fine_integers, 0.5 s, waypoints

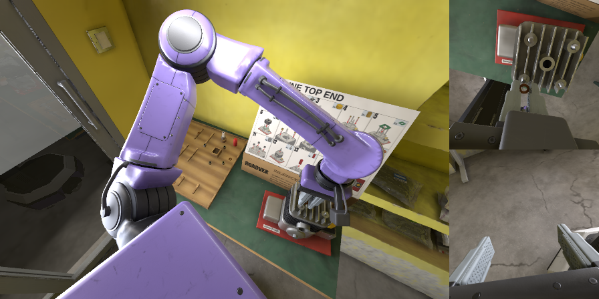R -101 -287 486, -82 0 -57, 0 100 0, 94. L 390 41 1054, 0 1 -100, 42 -91 -1, 14. Base. Head 48 50. Camera 102 57 1489, 43 47 -77, 74 -68 0
-10058,-28691,48620,15,-21780,-14,9400,39013,4106,105426,-30620,-6712,-94,1421,0,0,0,8293,8719

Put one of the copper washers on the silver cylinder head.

-10046,-28706,48617,15,-21777,-13,9400,38963,4105,102375,-30616,-6812,-163,1121,-2,-9,-12,8169,8671
